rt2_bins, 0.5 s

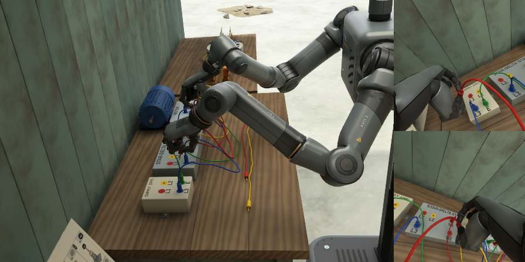R 626 49 205, 2 14 -99, 96 -26 -1, 0, tips 14 35 107, 25 57 110, 6 45 63, -14 43 57. L 638 320 197, 11 -19 -98, -99 -4 -10, 1, tips 15 -33 108, 25 -55 109, 6 -45 64, -14 -43 56. Base. Camera 405 1353 814, 15 -87 -47, -99 -12 -10

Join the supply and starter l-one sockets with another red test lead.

0 174 188 120 182 127 129 253 128 128 128 128 128 127 128 128 128 128 128 128 169 124 119 77 148 143 255 129 126 127 128 131 126 128 128 128 128 128 128 128 128 128
